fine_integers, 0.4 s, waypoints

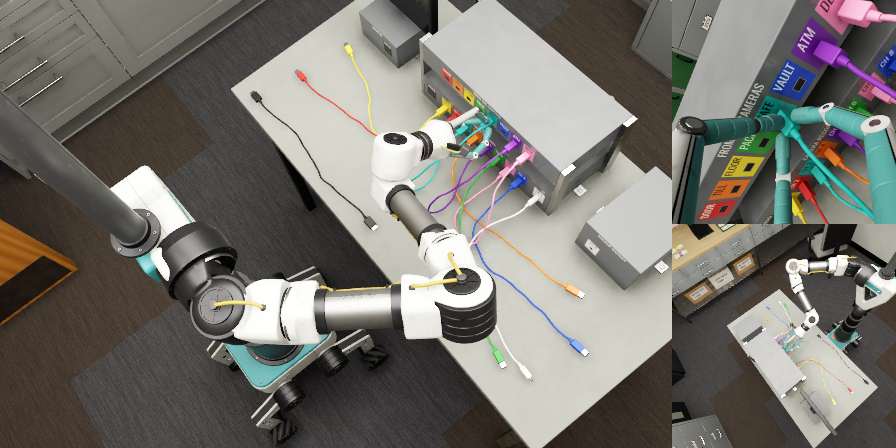R 689 -124 181, 84 -2 -54, -54 1 -84, 11, tips 0 -6 196, 13 7 199, -13 7 199. Base. Camera 144 -612 1428, 11 38 -92, 79 -60 -15
68874,-12400,18076,-16064,16330,-8923,1104,0,-567,19638,1341,661,19896,-1350,688,19878,0,0,0

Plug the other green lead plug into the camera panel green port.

67736,-12615,19762,-15876,16642,-9174,2729,0,-1948,19871,1865,1139,19946,-1974,1136,19928,-4,-9,2
